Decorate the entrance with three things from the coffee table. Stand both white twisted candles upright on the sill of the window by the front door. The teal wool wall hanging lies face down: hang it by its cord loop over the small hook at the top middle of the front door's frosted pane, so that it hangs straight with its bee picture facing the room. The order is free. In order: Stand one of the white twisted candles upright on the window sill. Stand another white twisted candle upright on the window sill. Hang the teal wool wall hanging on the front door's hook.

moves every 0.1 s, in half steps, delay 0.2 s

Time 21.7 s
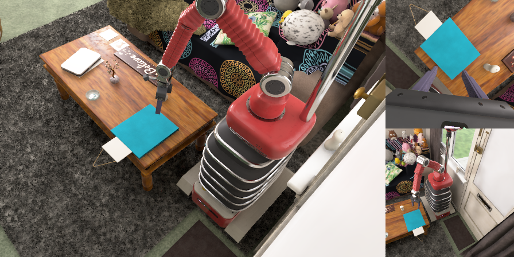C553 R477808518486599504512498599079

R508548600503528501500
R508546600501526502500
R508546600500526500500
R508548600500526500500
R508548600501528502500
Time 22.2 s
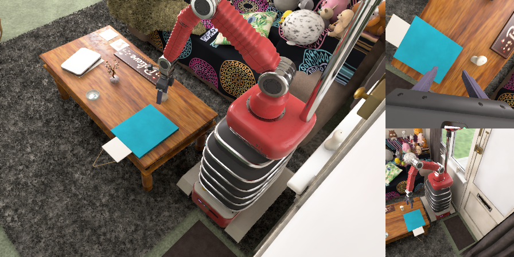C553 R479821546488599506536499593079

R507546598501528502500
R507546598500526500500
R508546596500524500500
R508538579501520502500
R505526556501516502500
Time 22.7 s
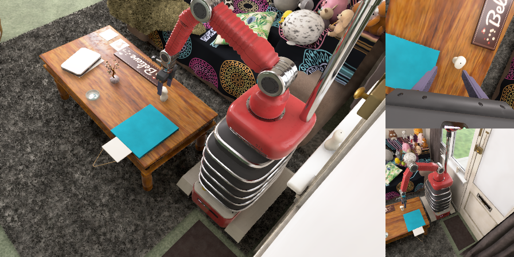C553 R481833573489599508559500581079

R501514530
R499506509502502499500
hold
hold
hold
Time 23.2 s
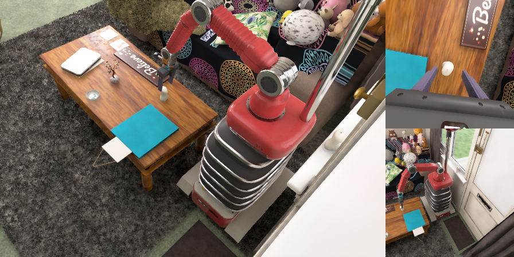C553 R482838583490599509566500575079

R497524499
R493550498
R492574501
R493584503
R494574502
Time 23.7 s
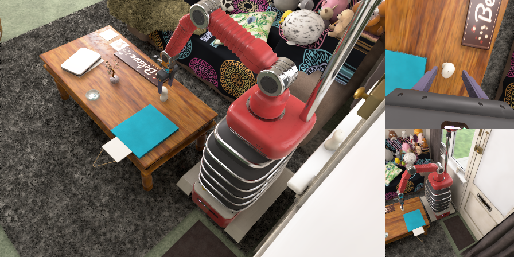C553 R481845583490599509566500575079

R495552504
R497526503
hold
hold
hold
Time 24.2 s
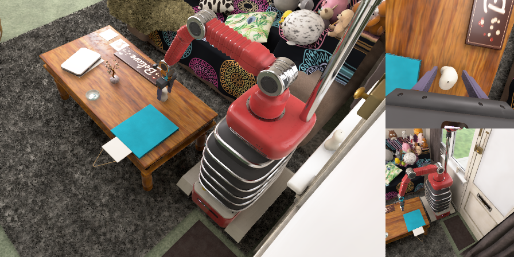C553 R480859583490599509566500575079

R500502500500500500460
R500502500500500500460
R500502500500500500460
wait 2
R500502500500500500460
R500502500500500500460
R500502500500500500460
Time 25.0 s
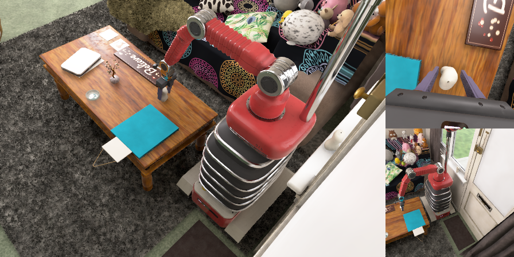C553 R480859583490599509566500575066

R500502500500500500465
hold
R500498500
R500480500
R500454500
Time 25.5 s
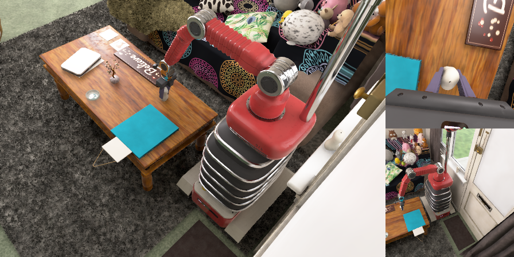C553 R480859583490599509566500575040

R500424494
R499406486500498500500
R497408460500494500500
R498422434499490498500
R495438416499486498500
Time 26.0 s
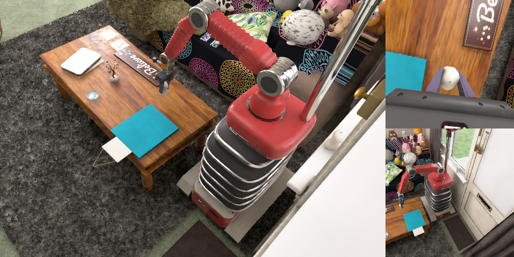C553 R479843582489599510565500576040

R493450406497484499500
R493454402497484499500
R493454402497484499500
R491454402500482500500
R491454402500480500500
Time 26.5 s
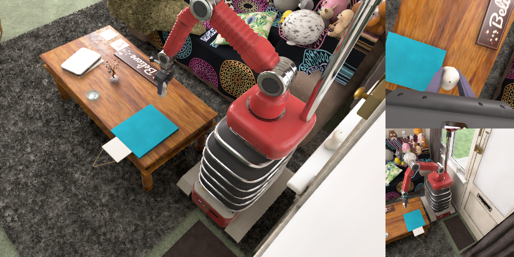C553 R478827562488599508557500582040

R493454402497480499500
R493454402497482499500
R493454402498482501500
R493454402500480500500
R493454402499478498500
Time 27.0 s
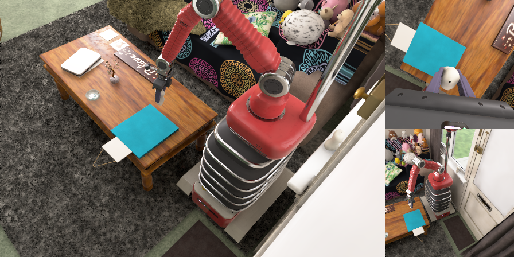C553 R476812533487599506540500592040

R493454402497478499500
R496454403497478499500
R502454402497478499500
R507454403498478501500
R511454403498478501500
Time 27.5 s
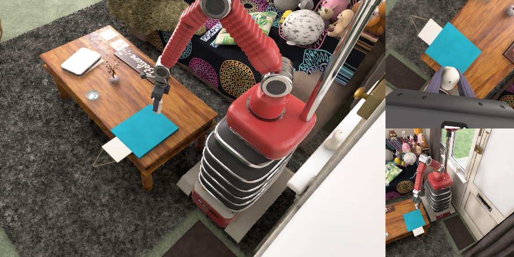C553 R474799506486599504521499598040

R518452405499478498500
R523452405499478498500
R527454405497478499500
R532454408497478499500
R537454410497478499500
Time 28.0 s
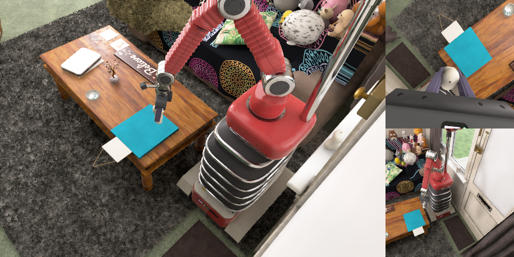C553 R478785479486599501501499600040

R543454412498478501500
R547454412500476500500
R550456415499476498500
R551456417497476499500
R553456417497474499500
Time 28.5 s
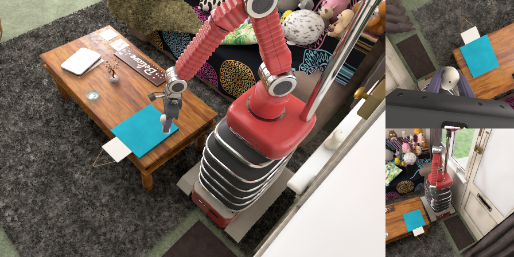C553 R488772455485599498479499598040

R555456416499474498500
R557456417499474498500
R561456422497474499500
R567456426497472497500
R573458430499472496500
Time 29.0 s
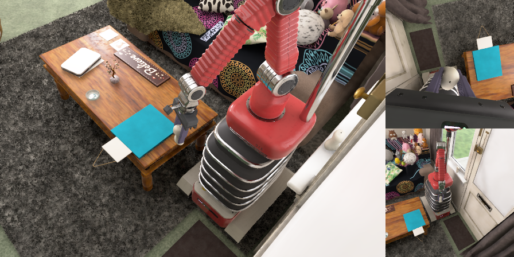C553 R502761434486599496459498591040

R577462435499472498500
R582464442497472499500
R589464447497470499500
R594466454499470498500
R596468460499470496500
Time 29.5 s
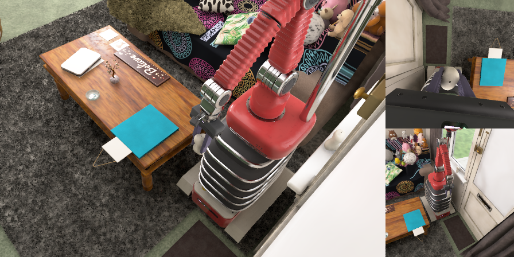C553 R524748414488599492435499576040

R599470467499468496500
R603472472499466498500
R604474476499466498500
R606478479499466496500
R606478484499464496500
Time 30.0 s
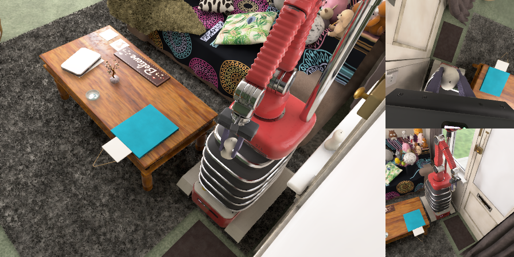C553 R550739403491599489416498554040

R606478484501462497500
R606480486501462497500
R605484488500462496500
R605488493500462496500
R604490495499462496500
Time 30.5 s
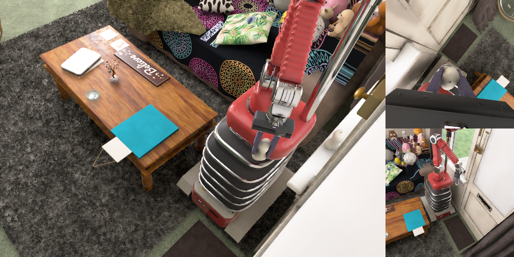C553 R576733399494599487404498526040

R604492502499462496500
R603496504501460497500
R602500507501460497500
R605500510501462497500
R608502511500462496500
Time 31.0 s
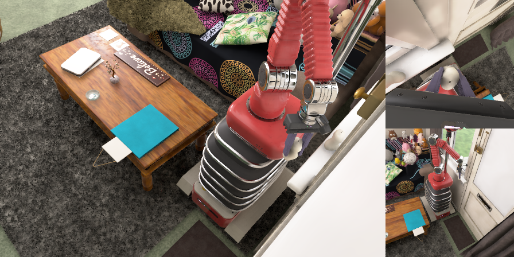C553 R608730399500599486401498487040

R605506510500464496500
R587520507501470497500
R564534505501478497500
R537538500
R514534497
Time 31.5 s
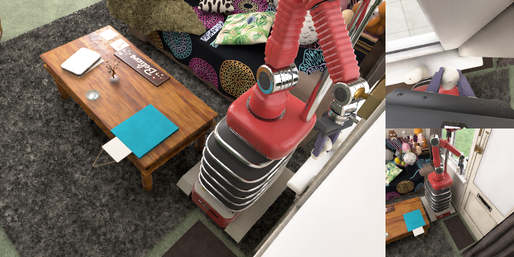C553 R635731402505599488411499455040

R503522497
hold
hold
hold
R500504500
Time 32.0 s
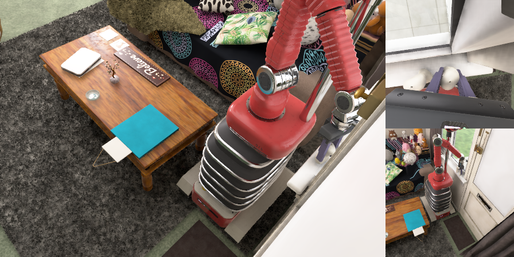C553 R639738402507599488413500451040

R500508500
R500512500
R500514500
R500514500
R500502500
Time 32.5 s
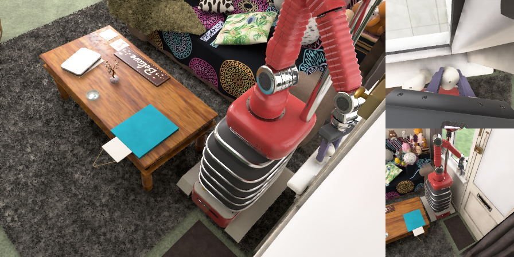C553 R639739402507599488413500451040

hold
hold
hold
hold
hold
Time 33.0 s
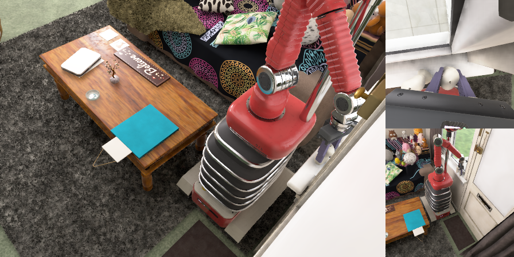C553 R639740402507599488413500451040

R500502500500500500522
hold
hold
hold
hold
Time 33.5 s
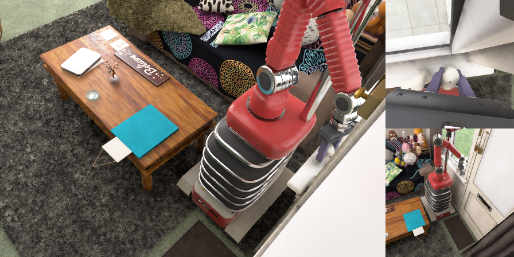C553 R639740402507599488413500451040

hold
hold
hold
R494482511
R487460522
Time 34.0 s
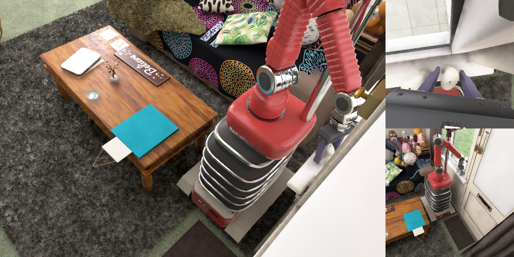C553 R639740402507599488413500451062

R483434533
R475418540
R461416537500502500500
R445428524501508502500
R426460497501516504500
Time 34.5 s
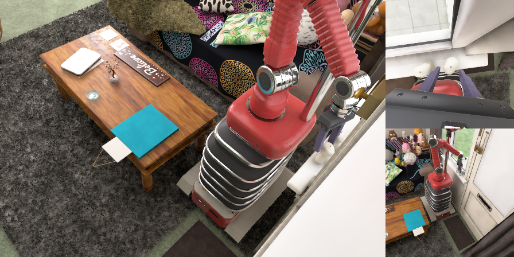C553 R635726408507599488413500451062

R407492472501522504500
R398510461501526504500
R396514460500528504500
R394518465500528504500
R393522474500528504500
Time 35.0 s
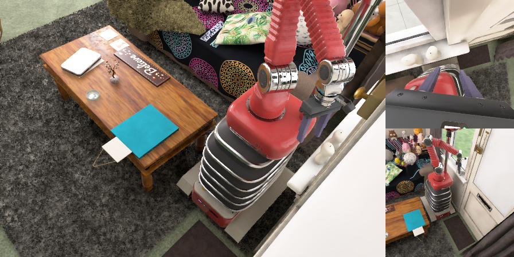C553 R614717406504599487406500466062

R392528483498528505500
R393534491500528504500
R394538499500528504500
R395542507500528504500
R397544513500526504500
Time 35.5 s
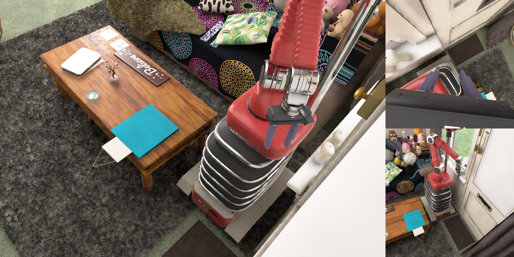C553 R585723400499599487400498491062

R399544516500526504500
R399546521501528504500
R399548523501528504500
R401548526501526504500
R403550532501528504500
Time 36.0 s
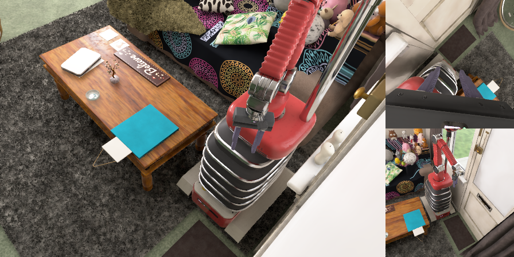C553 R558734404495599487401497515062

R405552538500528504500
R409552542500528506500
R414552549502528506500
R416552555501528504500
R420554560500528504500
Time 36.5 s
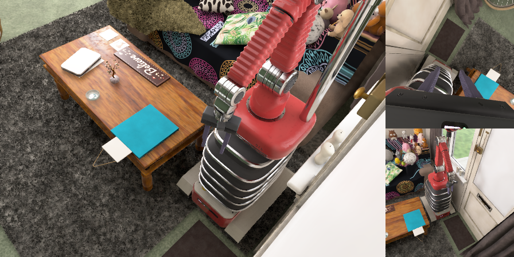C553 R534745412492599489407496537062

R424554564500528504500
R429554571501528504500
R433554574501526504500
R436554577500526504500
R437554579500526504500
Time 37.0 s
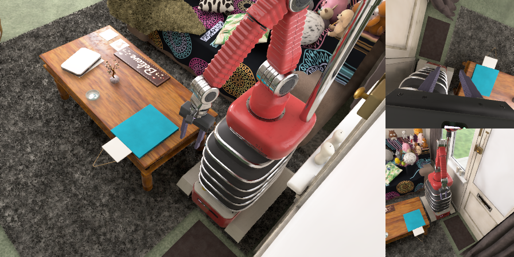C553 R511760430487599492421495562062

R439556580501528504500
R441556579501528504500
R444556580501526504500
R447556583501526504500
R450558585500528504500
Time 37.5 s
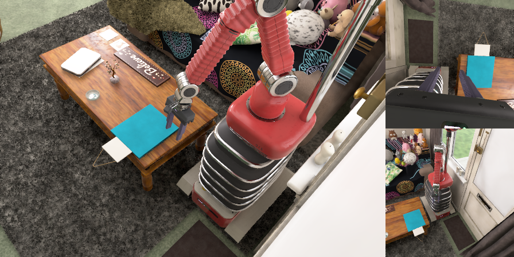C553 R495774451484599495439494579062

R450558586500528506500
R454558589500526506500
R458558590500526504500
R463560592500526504500
R465560591500526506500
